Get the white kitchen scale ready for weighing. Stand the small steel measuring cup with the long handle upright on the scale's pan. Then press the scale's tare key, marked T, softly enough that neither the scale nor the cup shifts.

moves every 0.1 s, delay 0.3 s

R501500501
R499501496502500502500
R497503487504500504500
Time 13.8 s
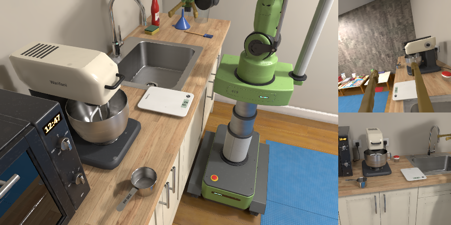C540 R517593526481507402402504520096e609501535

R495506476508499507500
R492510468511499509500
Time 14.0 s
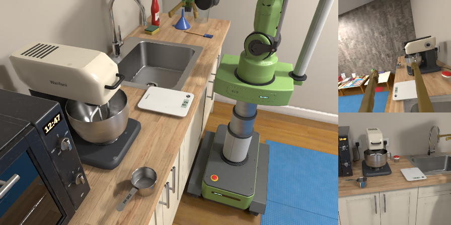C540 R517593526481507402402504520096e609501535

R491511462513499511500
R491510461513498512500
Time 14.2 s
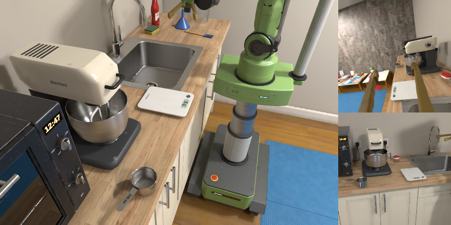C540 R516594521481511402402499519096e611501533

R492511461513497512500
R491511462513497513500
